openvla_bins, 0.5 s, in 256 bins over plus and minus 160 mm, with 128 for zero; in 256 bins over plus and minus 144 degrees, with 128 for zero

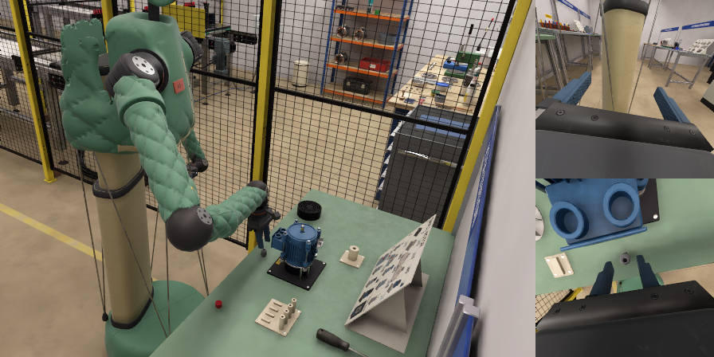R -14 242 1593, 13 92 37, -48 38 -79, 41. L -478 -7 2138, -51 34 -79, -86 -20 47, 110. Base. Camera 1036, 7 -88 -47

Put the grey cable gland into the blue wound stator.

127 151 141 128 128 128 95 128 128 128 128 128 128 255 128 128 128
